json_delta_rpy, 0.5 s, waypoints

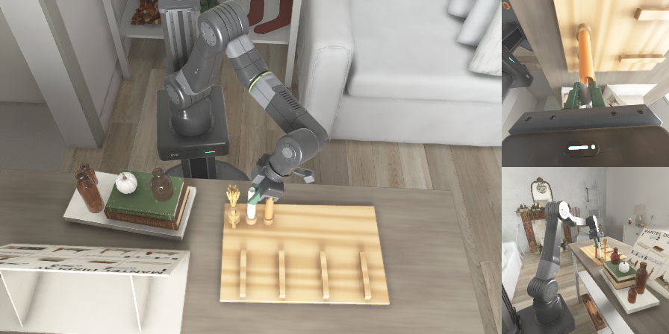R 560 158 136, -2 -44 -90, 100 -5 0, 18. Base. Camera 1216 51 1204, -57 9 -81, 12 99 2

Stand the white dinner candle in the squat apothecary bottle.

{"arm": {"position": {"x": -47.1, "y": -35.5, "z": 65.7}, "rotation": {"roll": 3.9, "pitch": 0.2, "yaw": 2.2}, "grip": 0.09}}
